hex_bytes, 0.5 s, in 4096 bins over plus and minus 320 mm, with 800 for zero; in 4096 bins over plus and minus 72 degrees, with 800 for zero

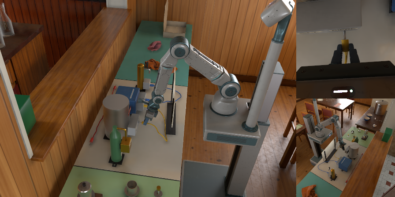R 14 1211 1373, -31 95 5, 16 0 99, 17. Base. Camera 2045, 2 60 80, 100 -3 0

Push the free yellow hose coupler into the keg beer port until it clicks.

86F7FE822800800800FF0800800800
